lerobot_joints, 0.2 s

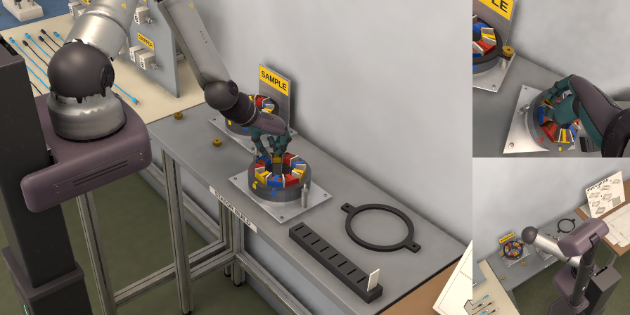R joints -37 67 -36 120 -8 -33 55, 501 -4 939, 6 -1 -100, 96 -28 6, 16, tips 16 33 123, 23 64 126, 7 64 125, -10 41 64, -21 39 58. Torso joints 880. Base. Camera -268 -969 1806, 46 67 -58, 81 -58 -2
{"j1.pos": -37.1, "j2.pos": 66.6, "j3.pos": -35.7, "j4.pos": 119.9, "j5.pos": -7.9, "j6.pos": -33.5, "j7.pos": 54.5, "grip.pos": 16, "thumb_x.pos": 15.8, "thumb_y.pos": 33.5, "thumb_z.pos": 123.2, "index_x.pos": 23.4, "index_y.pos": 64.1, "index_z.pos": 125.5, "middle_x.pos": 6.6, "middle_y.pos": 64.1, "middle_z.pos": 125.0, "ring_x.pos": -10.0, "ring_y.pos": 40.6, "ring_z.pos": 63.7, "little_x.pos": -21.5, "little_y.pos": 39.2, "little_z.pos": 57.8, "t1.pos": 880.4, "forward.pos": 0.0, "left.pos": 0.0, "turn_left.pos": 0.0}

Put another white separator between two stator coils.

{"j1.pos": -35.0, "j2.pos": 62.2, "j3.pos": -36.6, "j4.pos": 122.2, "j5.pos": -10.0, "j6.pos": -31.7, "j7.pos": 54.8, "grip.pos": 21, "thumb_x.pos": 15.2, "thumb_y.pos": 29.4, "thumb_z.pos": 123.9, "index_x.pos": 23.3, "index_y.pos": 63.6, "index_z.pos": 125.9, "middle_x.pos": 6.0, "middle_y.pos": 62.5, "middle_z.pos": 125.5, "ring_x.pos": -10.0, "ring_y.pos": 40.4, "ring_z.pos": 65.4, "little_x.pos": -21.5, "little_y.pos": 39.2, "little_z.pos": 59.3, "t1.pos": 880.4, "forward.pos": 0.0, "left.pos": 0.0, "turn_left.pos": 0.0}
